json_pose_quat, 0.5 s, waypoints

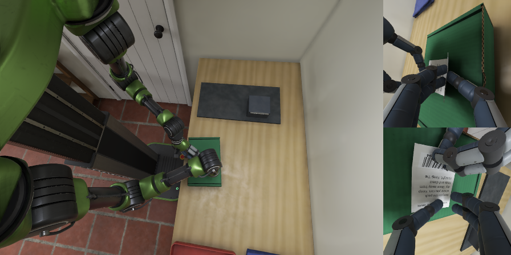R 404 28 916, -12 51 -85, -32 79 52, 13, tips 0 -15 145, 12 14 147, -12 15 147. L 331 13 906, 68 -42 -60, -69 -9 -72, 0, tips 0 6 145, 12 -6 147, -12 -7 146. Base. Camera 421 -164 1881, -13 33 -93, 99 15 -9
{"right": {"position": [0.404, 0.028, 0.916], "rotation": [0.013, 0.172, -0.947, -0.270], "gripper": 0.013, "thumb": [0.000, -0.015, 0.145], "index": [0.012, 0.014, 0.147], "middle": [-0.012, 0.015, 0.147]}, "left": {"position": [0.331, 0.013, 0.906], "rotation": [0.124, -0.603, 0.662, -0.428], "gripper": 0.000, "thumb": [0.000, 0.006, 0.145], "index": [0.012, -0.006, 0.147], "middle": [-0.012, -0.007, 0.146]}, "base": [0.000, 0.000, 0.000]}

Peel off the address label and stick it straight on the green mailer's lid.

{"right": {"position": [0.403, 0.028, 0.894], "rotation": [0.012, 0.172, -0.947, -0.270], "gripper": 0.012, "thumb": [0.000, -0.016, 0.145], "middle": [-0.012, 0.014, 0.147]}, "left": {"position": [0.331, 0.014, 0.906], "rotation": [0.127, -0.601, 0.663, -0.428], "thumb": [0.000, -0.006, 0.140], "index": [0.012, 0.005, 0.142], "middle": [-0.012, 0.003, 0.141]}}
